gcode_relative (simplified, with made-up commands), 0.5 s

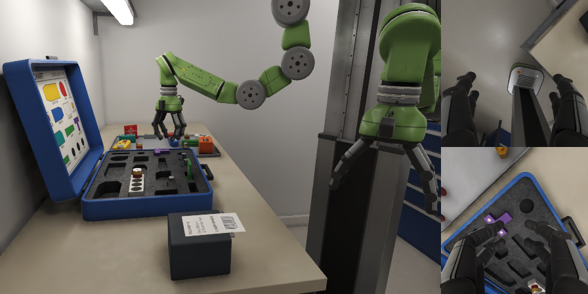R 310 -524 972, 1 1 -100, -39 92 0, 34, tips 18 -25 147, 18 25 147, -18 25 146, -18 -25 146. L 370 229 1026, 0 0 -100, 19 -98 0, 126, tips 18 74 147, 18 -74 147, -18 -74 147, -18 74 147. Base. Camera 907 395 1225, -66 -71 -26, -74 68 3

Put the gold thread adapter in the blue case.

T1 G91 G1 X-102.2 Y-72.7 Z-28.9 A0.1 B0.1 C-21.1 S33.7
T2 G91 G1 X0.1 Y-0.3 Z0.0
